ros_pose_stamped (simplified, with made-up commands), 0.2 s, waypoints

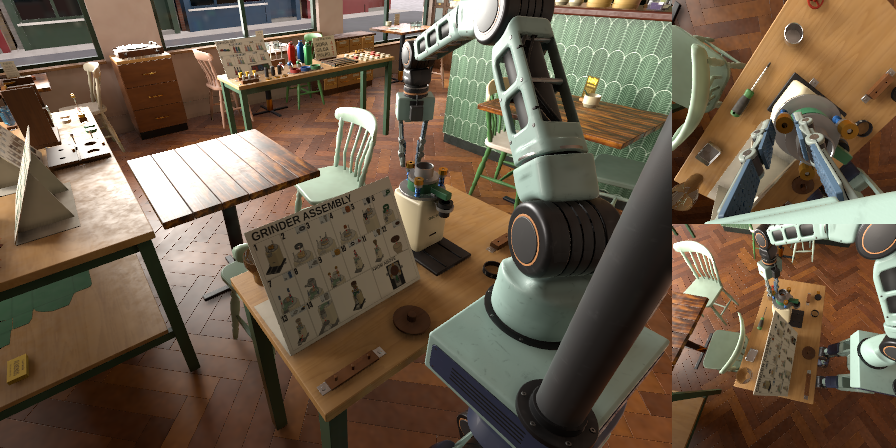R 569 -259 268, 0 -1 -100, -61 -79 1, 30. Base. Camera -136 486 734, 68 -46 -57, -58 -82 -3
pose: {position: {x: 0.5685, y: -0.2588, z: 0.2678}, orientation: {x: 0.946, y: -0.325, z: -0.001, w: 0.003}}
gripper: {position: 0.0298}
base: {forward: 0.0000, left: 0.0000, turn_left: 0.000}

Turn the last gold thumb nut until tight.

pose: {position: {x: 0.5675, y: -0.2587, z: 0.2668}, orientation: {x: 0.993, y: -0.117, z: 0.000, w: 0.003}}
gripper: {position: 0.0381}
base: {forward: 0.0000, left: 0.0001, turn_left: 0.000}
